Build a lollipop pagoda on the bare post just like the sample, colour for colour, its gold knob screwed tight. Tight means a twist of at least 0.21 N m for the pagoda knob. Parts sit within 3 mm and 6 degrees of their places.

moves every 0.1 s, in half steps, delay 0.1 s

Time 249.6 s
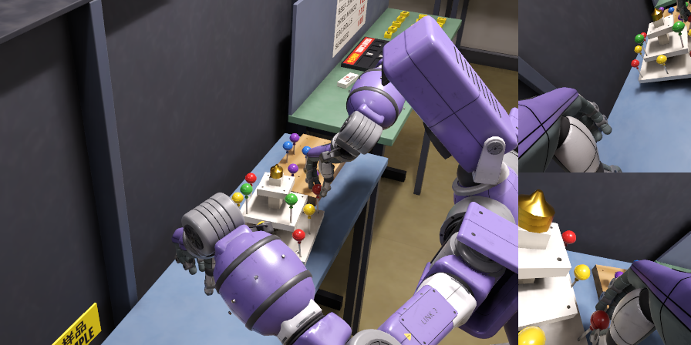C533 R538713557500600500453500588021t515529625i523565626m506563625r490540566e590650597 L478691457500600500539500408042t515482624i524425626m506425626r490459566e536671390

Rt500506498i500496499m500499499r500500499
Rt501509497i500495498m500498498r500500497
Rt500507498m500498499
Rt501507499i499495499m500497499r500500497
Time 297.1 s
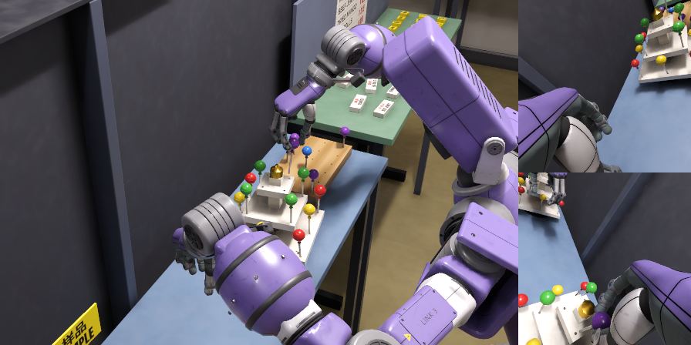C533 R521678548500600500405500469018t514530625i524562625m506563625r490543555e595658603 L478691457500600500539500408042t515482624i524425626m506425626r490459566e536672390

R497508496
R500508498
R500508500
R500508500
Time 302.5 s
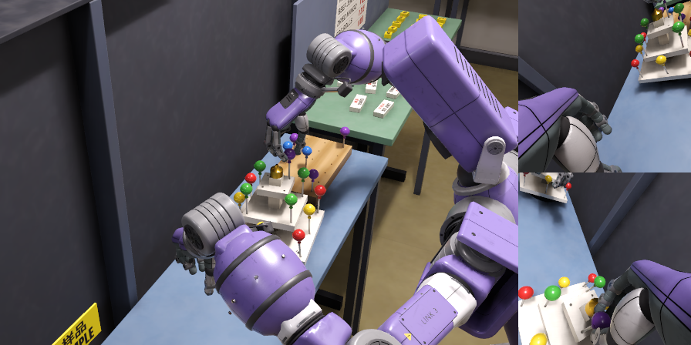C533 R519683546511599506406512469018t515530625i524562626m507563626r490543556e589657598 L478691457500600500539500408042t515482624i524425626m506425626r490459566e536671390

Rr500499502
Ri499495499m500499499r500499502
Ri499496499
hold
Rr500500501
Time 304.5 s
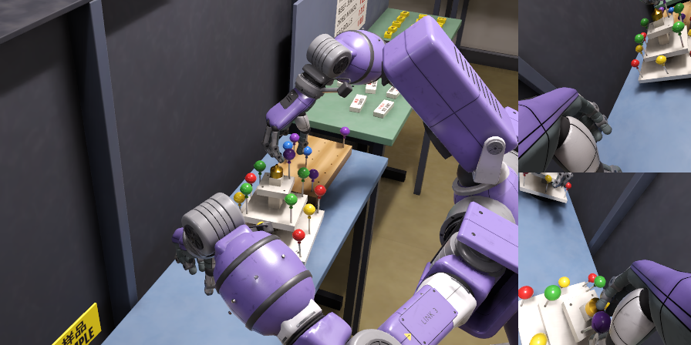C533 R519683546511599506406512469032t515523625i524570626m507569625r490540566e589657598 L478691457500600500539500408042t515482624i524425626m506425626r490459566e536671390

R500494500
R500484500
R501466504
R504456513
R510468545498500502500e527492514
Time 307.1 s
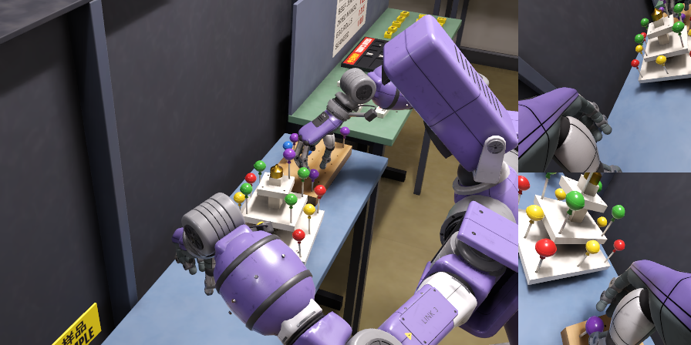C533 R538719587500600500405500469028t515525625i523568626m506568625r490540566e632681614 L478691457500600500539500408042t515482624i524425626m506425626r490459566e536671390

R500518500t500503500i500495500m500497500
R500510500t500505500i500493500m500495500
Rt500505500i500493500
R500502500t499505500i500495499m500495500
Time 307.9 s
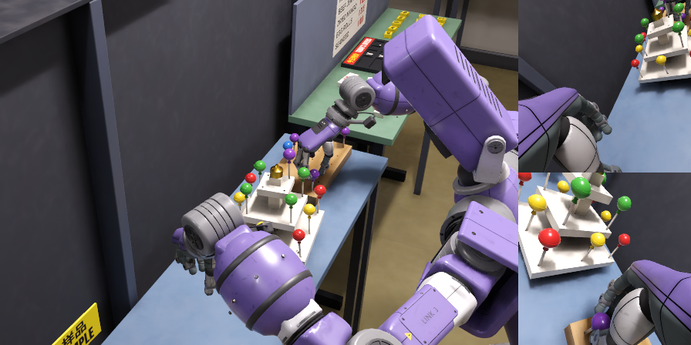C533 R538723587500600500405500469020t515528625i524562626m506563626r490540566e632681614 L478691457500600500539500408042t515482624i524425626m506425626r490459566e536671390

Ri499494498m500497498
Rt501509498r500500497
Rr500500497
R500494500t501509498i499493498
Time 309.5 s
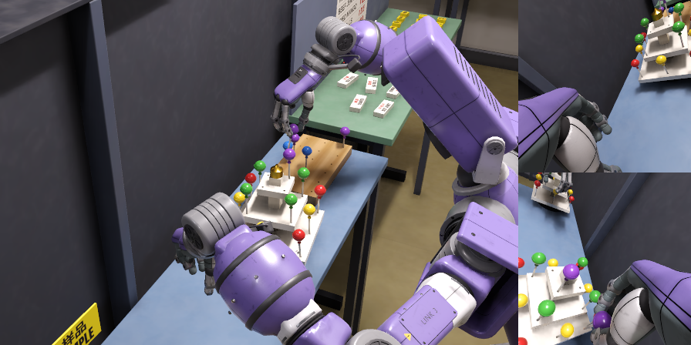C533 R519679564500600500412500453017t515530624i524561626m506563625r490542556e599662605 L478691457500600500539500408042t515482624i524425626m506425626r490459566e536671390

R429462415500488502500
R433454418500490502500t502510498r500501499
R441456429500492502500e435464438
R451466441e450468446
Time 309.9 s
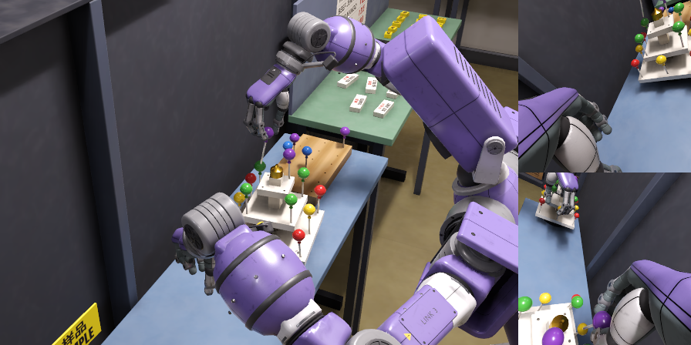C533 R505670547500600500416500446017t515530625i524561626m506563625r490543556e582655592 L478691457500600500539500408042t515482624i524425626m506425626r490459566e536671390

R472482468500498502500e472484468
Re492494489
hold
hold
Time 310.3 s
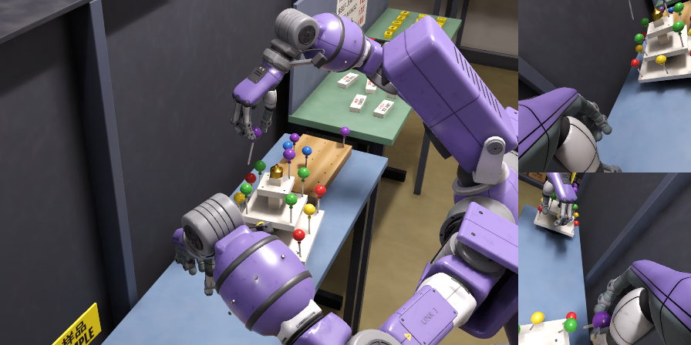C533 R501668543500600501416500446017t516530625i524561626m506563625r490543555e578653588 L478691457500600500539500408042t515482624i524425626m506425626r490459566e536671390

R507494495500500500500
R516492489501500496500
R533500482505500493500
R545512476507500491500
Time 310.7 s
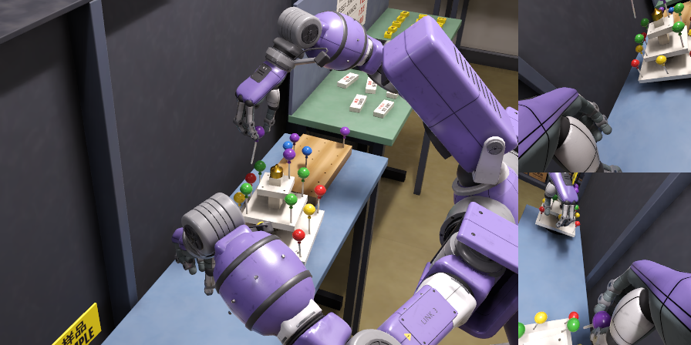C533 R505667541502600502416503446017t516530625i524561626m506563625r490543555e579652588 L478691457500600500539500408042t515482624i524425626m506425626r490459566e536671390

R552514473508500488500
R553512475508500486500
R543522480506500487500
R530534487504500489500e505500505
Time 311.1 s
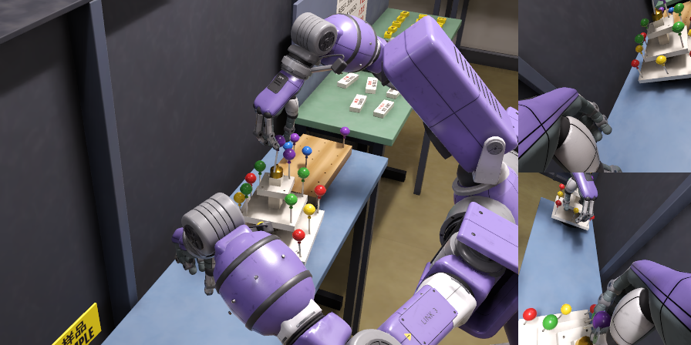C533 R515671536510599507417513446017t516530625i524561626m506563625r490543555e581651590 L478691457500600500539500408042t515482624i524425626m506425626r490459566e536671390

R515540493505500491500
R506534497503500493500
R500522498501500496500
R500508500t503510497
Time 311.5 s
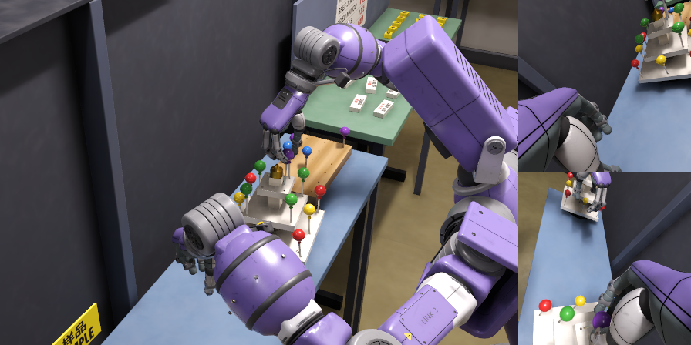C533 R517677535515598509417518447017t516530625i524561626m506563625r490543555e581652590 L478691457500600500539500408042t515482624i524425626m506425626r490459566e536671390

hold
hold
R500504500
R498510498
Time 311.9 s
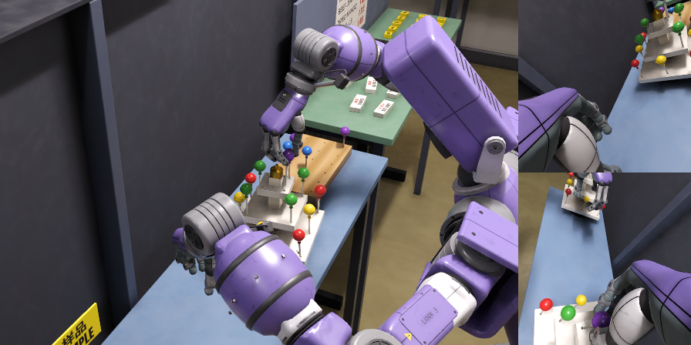C533 R518678535515598510417518447017t517530625i524561626m506562625r490543555e581653591 L478691457500600500539500408042t515482624i524425626m506425626r490459566e536671390

R498512500
R500510500
R500508500t500510497
R500508500
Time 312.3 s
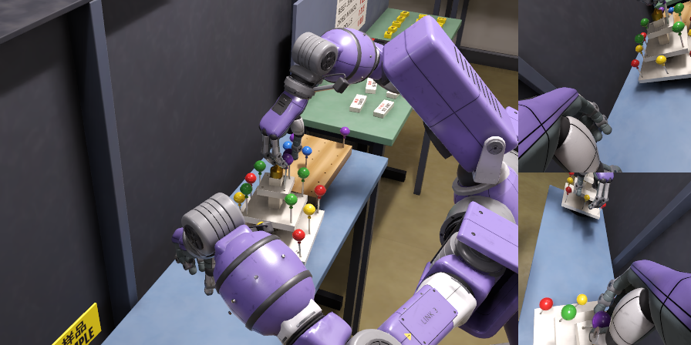C533 R517680535515598510417518447017t517530625i524561626m506562625r490543555e581654591 L478691457500600500539500408042t515482624i524425626m506425626r490459566e536671390

R500506500
hold
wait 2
R495504497502500500500
R493508495
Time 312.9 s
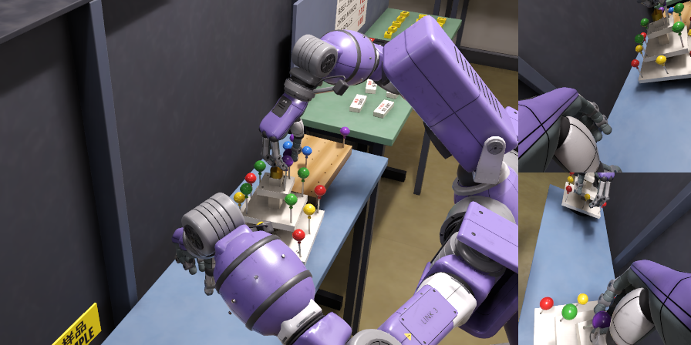C533 R517681535515598510417518447017t516530624i524561626m506562625r490543555e580654591 L478691457500600500539500408042t515482624i524425626m506425626r490459566e536671390

R493508495502500498500
R498504498
hold
hold
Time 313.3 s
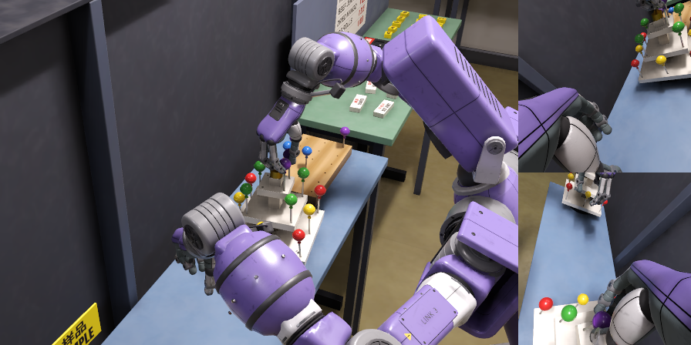C533 R516682534516598511418520447017t516530624i524561626m506562625r490543555e580654590 L478691457500600500539500408042t515482624i524425626m506425626r490459566e536671390

R500504500
R498506500t501508498i498495499m500498499r500500501
R498506502t501507498
Ri499495499r500499502
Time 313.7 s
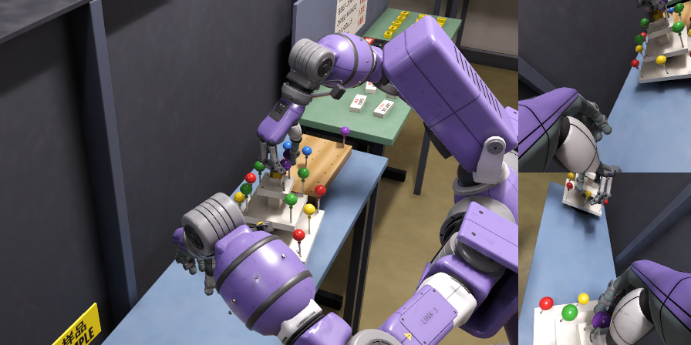C533 R516683534516598511418519447018t516530624i524562626m506563625r490543556e579655590 L478691457500600500539500408042t515482624i524425626m506425626r490459566e536671390

Rt500506499m500498499r500499502
Ri499496499r500499502
Ri499496499
Rm500499500r500499501
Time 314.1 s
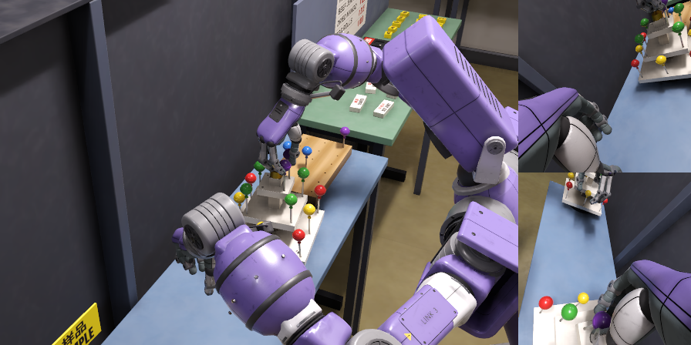C533 R516683535516598511418519447018t515529625i524561626m506563625r490542558e580655590 L478691457500600500539500408042t515482624i524425626m506425626r490459566e536671390

Rr500499501
hold
Rt501504499i499497499
Rt500501500i500499500m500499500
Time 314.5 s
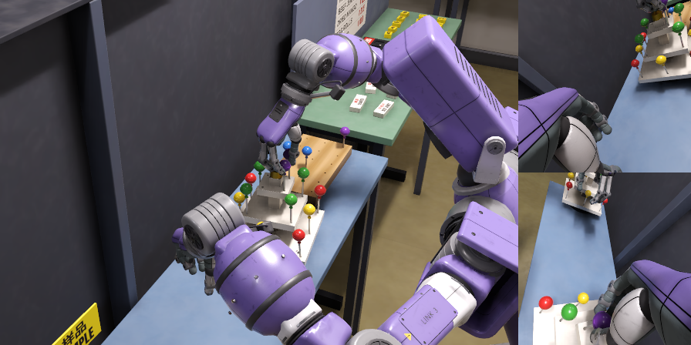C533 R516683535516598511418519447018t515529625i524561626m506563625r490541559e580655590 L478691457500600500539500408042t515482624i524425626m506425626r490459566e536671390

Rt500499500i500501500m500501500
Rt500499500i500501500
Rt500498500i500502500m500502500
Rt500498500i500503500m500503500
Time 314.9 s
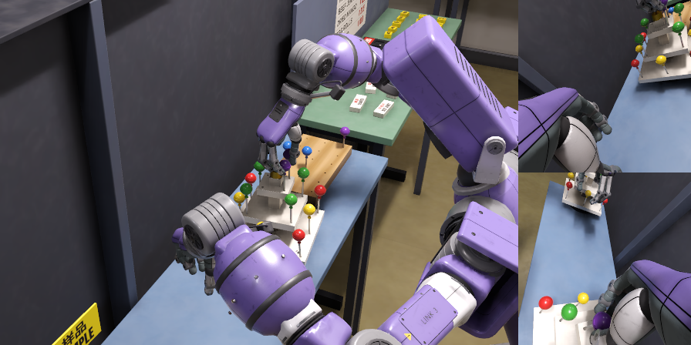C533 R516683535516598511418519447022t515528625i524563626m506565626r490541559e580655590 L478691457500600500539500408042t515482624i524425626m506425626r490459566e536671390

Rt500495500i500507500m500506500r500500501
Rt500496500i500507500m500504500r500499503
Rr500499505
Ri500501500r500499505
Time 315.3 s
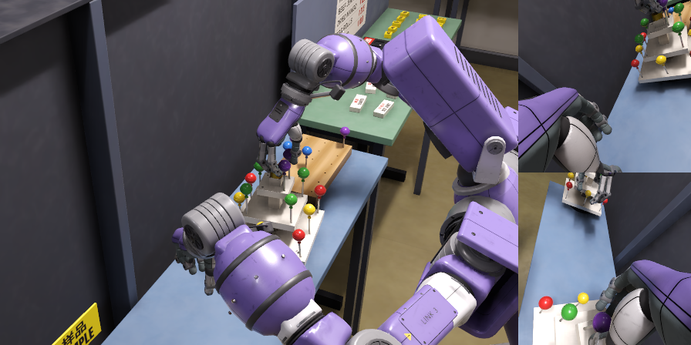C533 R516683535516598511418519447032t515523625i524570626m506569626r490540562e580655590 L478691457500600500539500408042t515482624i524425626m506425626r490459566e536671390

Rt500500499i500500499
Rr500500502
hold
hold
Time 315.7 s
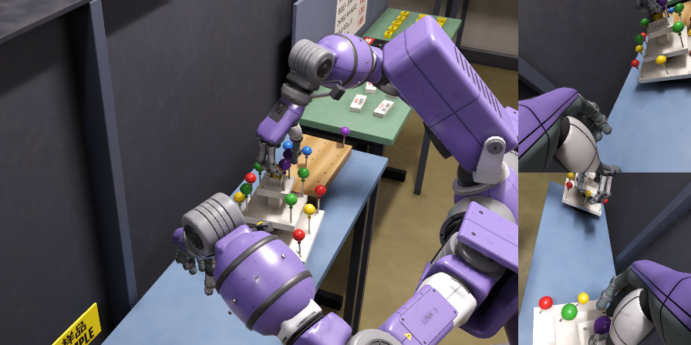C533 R516683535516598511418519447032t515523624i524570625m506569626r490540566e580655590 L478691457500600500539500408042t515482624i524425626m506425626r490459566e536671390

hold
R500494500
R500484500
R501464504
R500452514500502502500
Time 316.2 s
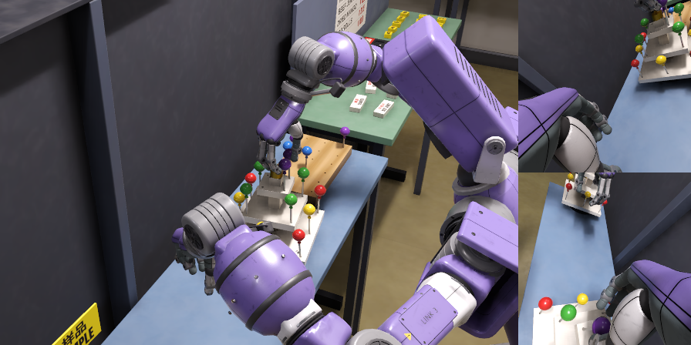C533 R516679535516598511418519447032t515523624i524570625m506569626r490540566e580653590 L478691457500600500539500408042t515482624i524425626m506425626r490459566e536671390

R498460545500508502500
R495480580500514502500e535494527
R499502602499518504500
R506516608499520504500t500501500i500498500m500499499
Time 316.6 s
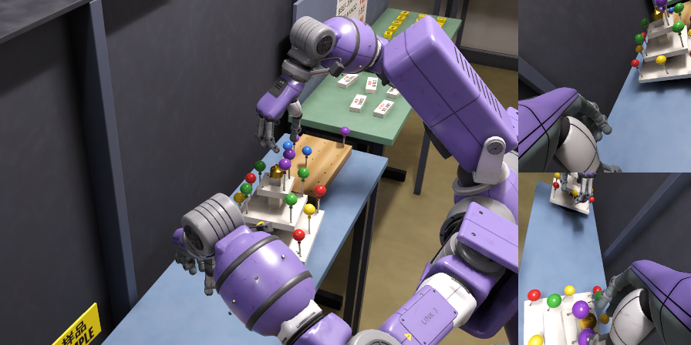C533 R516674549515598509413517454032t515523624i524570625m506569626r490540566e586652594 L478691457500600500539500408042t515482624i524425626m506425626r490459566e536671390

R512526607499524506500t500502500i500499500m500498499
R516530607499526506500t500503500i500498500m500497499r500501498
R518532608499528506500t500499500i499500500m500501500r500501500
R520530606501528506500t500503500i500498500m500499500r500500499e565520536
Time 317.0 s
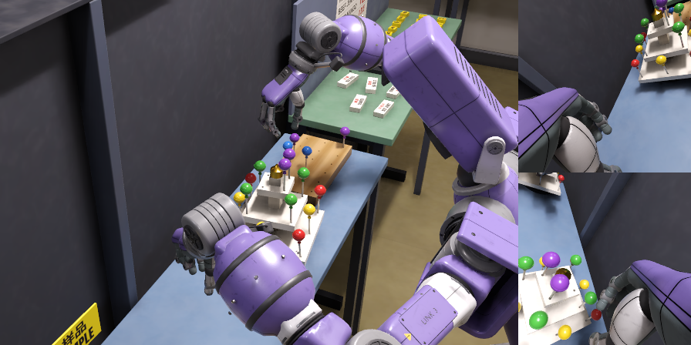C533 R519680571512599505405513470028t515525624i524568625m506567625r490541565e598659604 L478691457500600500539500408042t515482624i524425626m506425626r490459566e536671390

R520528608501528506500t500500501i500499500m500501500r500499501
R520524608499528506500t500503500m500499500
R519526610499530506500t500499500i500501500m500501500r500500501
R518526606499528506500m500501501
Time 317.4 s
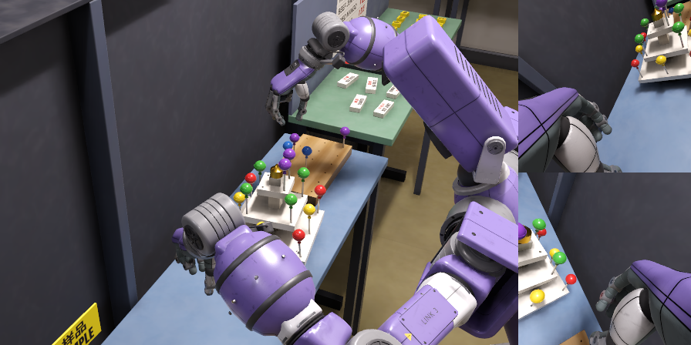C533 R523686594508600503401508491026t515527624i524568625m506568625r490540566e610664610 L478691457500600500539500408042t515482624i524425626m506425626r490459566e536671390

R518530606499528506500
R518534606499528506500e542516511
R516544605501528506500
R514554597501526506500
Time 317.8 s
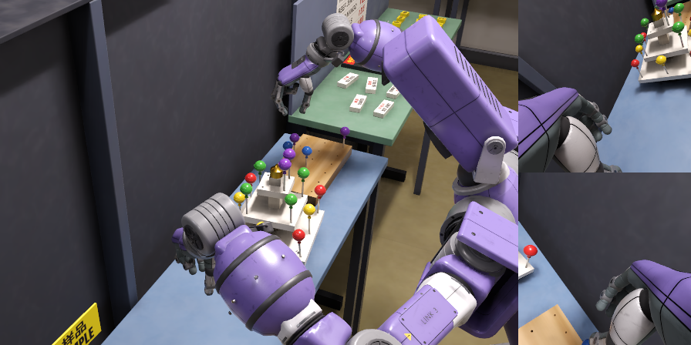C533 R526693616504600501401504511029t515525624i524568625m506569626r490540566e618668612 L478691457500600500539500408042t515482624i524425626m506425626r490459566e536671390

R514570583501522506500
R512582569499522506500
R508584545501518504500
R504576524501514504500
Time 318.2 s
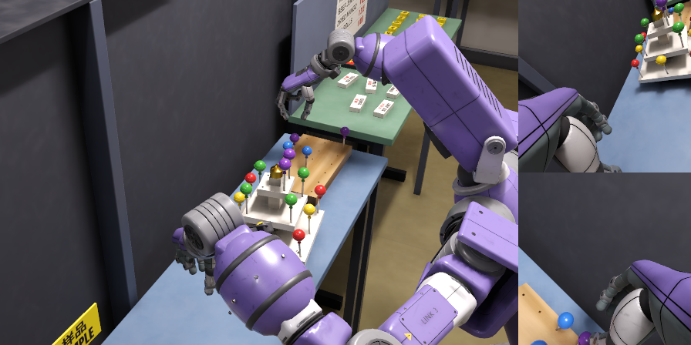C533 R528709630501600500403501526029t515525624i524569625m506569626r490540566e624675613 L478691458500600500539500408042t515482624i524425626m506425626r490459566e536671390

R501546506
R500516502
hold
hold
R500512500
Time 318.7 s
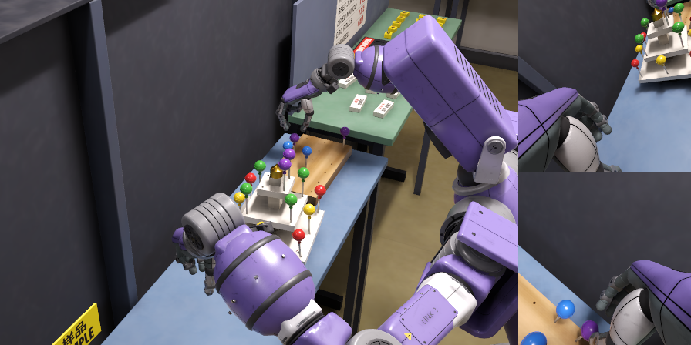C533 R528715631500600500404500529029t515525624i524569625m506569626r490540566e625677614 L478691457500600500539500408042t515482624i524425626m506425626r490459566e536671390

R502522498500500498500
R502530500e502504500
R500528500e504502499
R500524500e502502500
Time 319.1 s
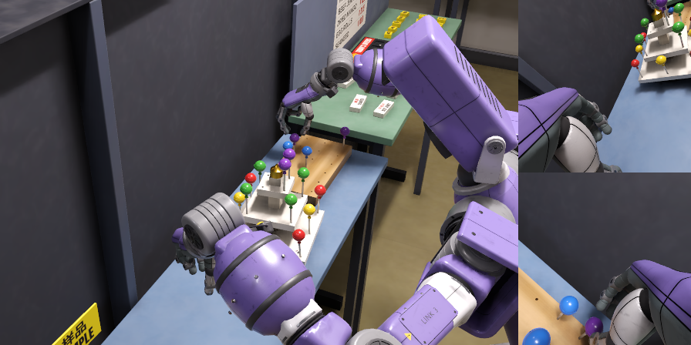C533 R529719631500600500404500529029t515525624i524569625m506569626r490540566e625678613 L478690458500600500539500408042t515482624i524425626m506425626r490459566e536671390

R500518500t500502500i500498500m500497500
R500510500t500504500i500495500m500494500
Rt500504500
Rt500504500i500495500m500494499
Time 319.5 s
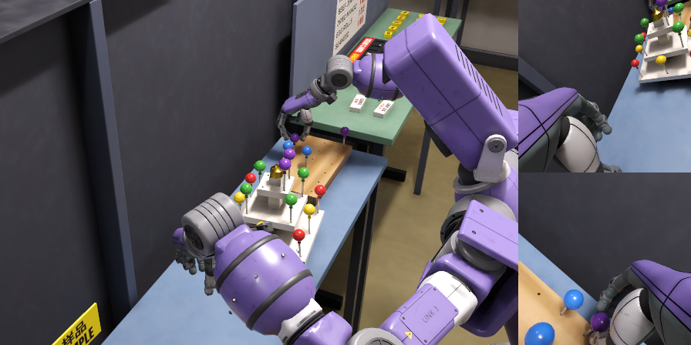C533 R529723631500600500404500529023t515528624i524565625m506565626r490540566e625678613 L478691457500600500539500408042t515482624i524425626m506425626r490459566e536671390

Rt500499500i500495500m500494499
Rt500501500i500499500m500499500
Rt500507498i499499499m500498499r500500499
Rt501512497i499499499m500498499r500500497
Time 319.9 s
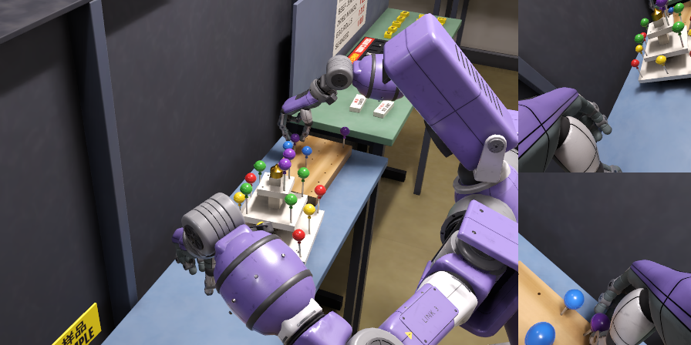C533 R529723631500600500404500529021t515526625i524562626m506562626r490540566e625678613 L478691457500600500539500408042t515482624i524425626m506425626r490459566e536671390

Rm500497498
Ri500495499m500495498r500500497
Rt500508498r500500497
R500496500
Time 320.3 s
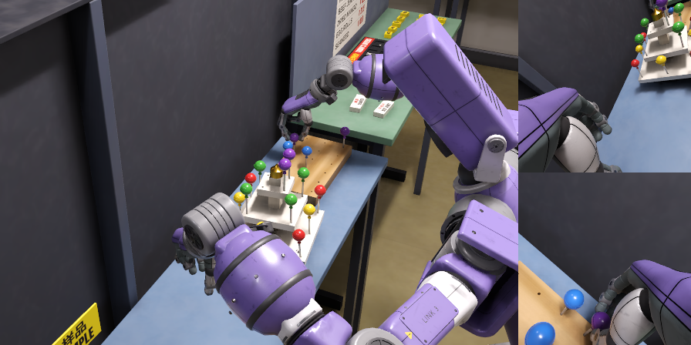C533 R529723631500600500404500529019t515529624i524563625m506563625r490540563e625678613 L478691457500600500539500408042t515482624i524425626m506425626r490459566e536671390

R500472500r500500497
R500440498500502500500
R498410486500510500500i499496499r500501497
R493400473500520500500
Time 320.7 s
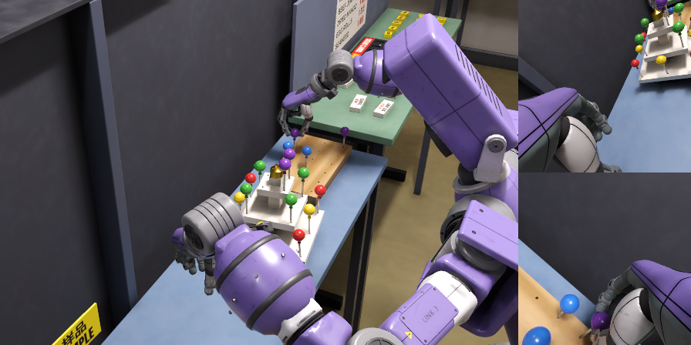C533 R529714631500600500405500530019t515529624i524563625m506562625r490540559e625675613 L478691458500600500539500408042t515482624i524425626m506425626r490459566e536671390

R487402449500526500500e477460496 Le500500502
R484414430500530500500r500501498e470460493
R478432408500532500500e456458489
R474448397500534500500
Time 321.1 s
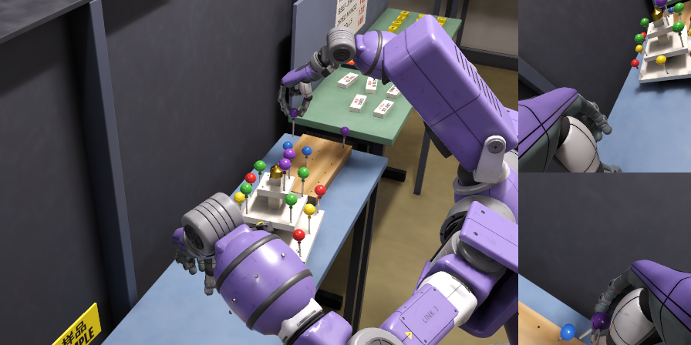C533 R526695619500600500412500548019t515529624i524563625m506562625r490542557e619668612 L478691457500600500539500408042t515482624i524425626m506425626r490459566e536671390

R471464391500536500500
R473476387500538498500
R472484385500538498500
R473486387500536500500e416462458
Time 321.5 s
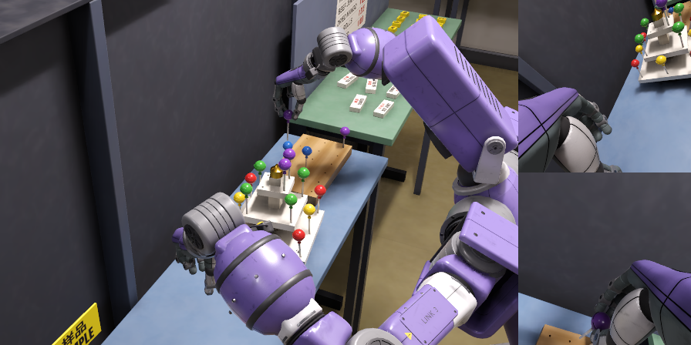C533 R521688597500600500428500569019t515529624i524563625m506562625r490542556e603661607 L478691457500600500539500408042t515482624i524425626m506425626r490459566e536671390

R471478389500536500500
R473468389500534500500e414448434
R473462391500532500500e424434422
R474458395500528500500e436422411
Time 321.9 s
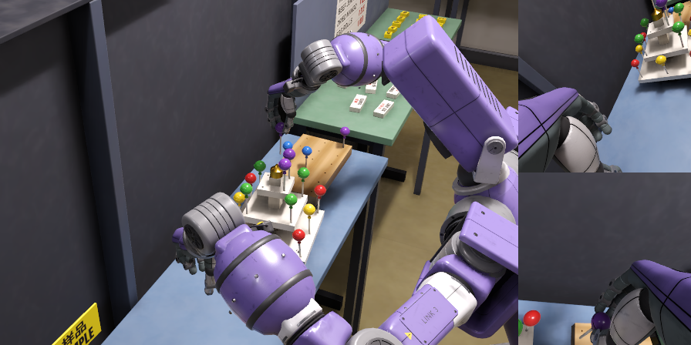C533 R515683574500600500447500585019t515529624i524563625m506562625r490542556e586650594 L478691458500600500539500408042t515482624i524425626m506425626r490459566e536671390

R476464409500524500500e447440418
R481476426500516500500
R489490457498508500500
hold
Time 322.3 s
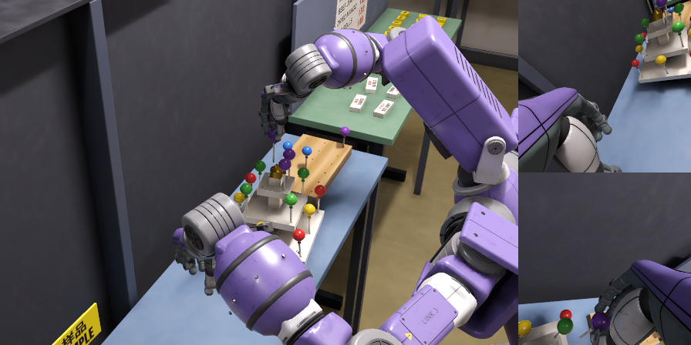C533 R510677556500600501460499592019t515529624i524563625m506562625r490542556e577642580 L478691457500600500539500408042t515482624i524425626m506425626r490459566e536671390

hold
hold
R499494494
R496490489
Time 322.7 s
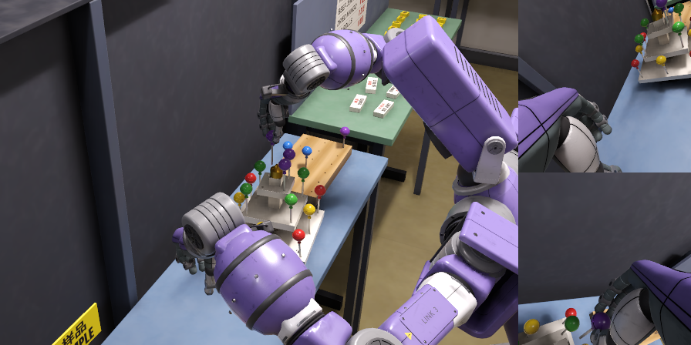C533 R510677555499600500461500592019t515529624i524563625m506562625r490542556e577642580 L478691458500600500539500408042t515482624i524425626m506425626r490459566e536671390

R493492481
R492502479
R495512481
R496516487
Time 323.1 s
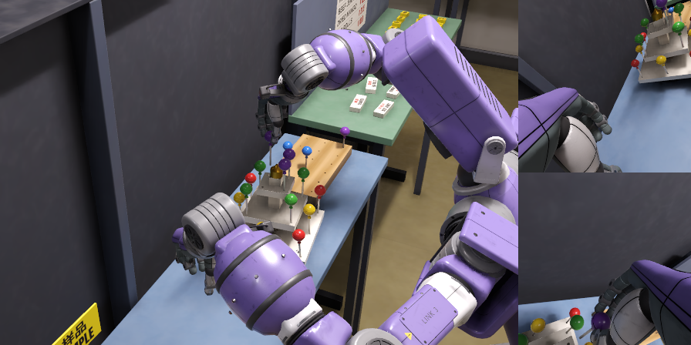C533 R509676551500600500461500592019t515529624i524563625m506562625r490542556e575642577 L478691457500600500539500408042t515482624i524425626m506425626r490459566e536671390

R496514490
R497510492
R499508494e499494494
R500508498e503488495
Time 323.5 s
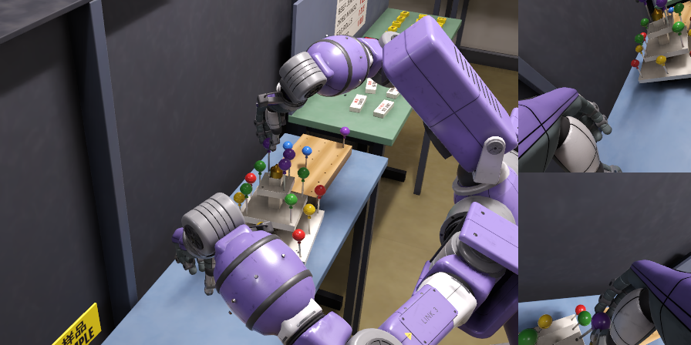C533 R508679549499600500460500592019t515529624i524563625m506562625r490542556e574642576 L478691457500600500539500408042t515482624i524425626m506425626r490459566e536671390

R500508500e506488497
R500508502e504490497
hold
hold
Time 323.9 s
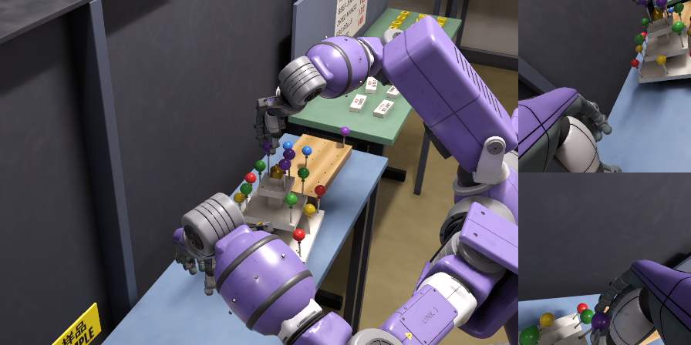C533 R508680549500600500461500592019t515529624i524563625m506562625r490542556e575640576 L478691457500600500539500408042t515482624i524425626m506425626r490459566e536671390

R500500500
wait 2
R501504504500500502500
R501508506501500504500
R501508504
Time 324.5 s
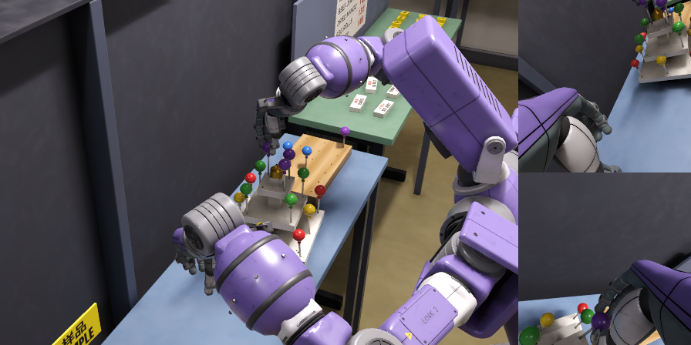C533 R508681550499600500460500592019t515529624i524563625m506562625r490542556e575641577 L478691457500600500539500408042t515482624i524425626m506425626r490459566e536671390

hold
hold
R500500500
hold
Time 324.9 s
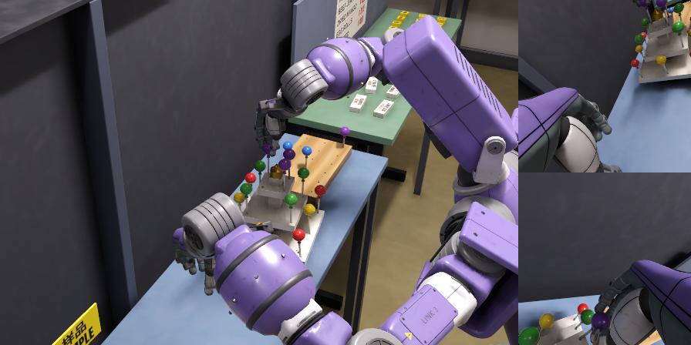C533 R508682550498600500460499592019t515529624i524563625m506563625r490542556e575641577 L478691457500600500539500408042t515482624i524425626m506425626r490459566e536671390

R500504500t500506499m500496499r500501500
R500508500t500505499i499497499m500497499r500501501
Rr500500502
Rt500505499
Rm500498499r500499502
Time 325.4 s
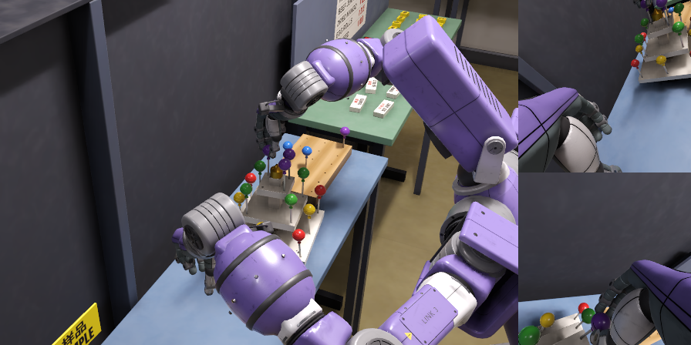C533 R508683550498600500461499592020t515528624i524563625m506562626r490543557e575641577 L478691457500600500539500408042t515482624i524425626m506425626r490459566e536671390

Ri500498499
Rt500504499
Rr500500501
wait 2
Rt500502500i500499500m500499500
Rt500501500i500501500m500500501
Rt500499500m500501500
R500502500t500498500i500502500m500502500
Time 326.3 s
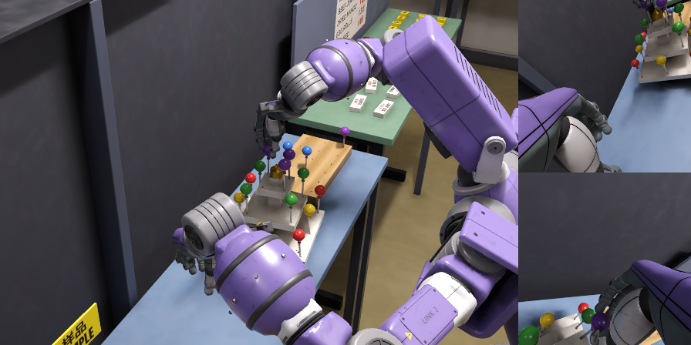C533 R508683550498600500461499592022t515527624i524564625m506564626r490542559e575641577 L478691457500600500539500408042t515482624i524425626m506425626r490459566e536671390

Rt500497500i500502500m500503499
Rt500497500i500503500m500503500
Ri500504500m500505500r500499502
Rm500504500r500499504
